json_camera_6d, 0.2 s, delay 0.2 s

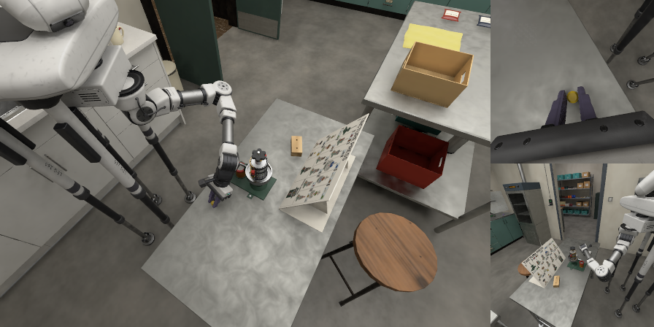R -138 167 988, -33 76 56, -67 -60 43, 21. Base. Camera 928, -5 -54 -84
{"arm": {"position": [-0.138, 0.167, 0.988], "rotation": [-0.662, 0.233, -0.713, -0.673, -0.603, 0.428], "gripper": 0.021}, "base": [0.000, 0.000, 0.000]}

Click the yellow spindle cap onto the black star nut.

{"arm": {"position": [-0.138, 0.160, 0.980], "rotation": [-0.651, 0.242, -0.719, -0.686, -0.593, 0.422], "gripper": 0.010}, "base": [0.000, 0.000, 0.000]}
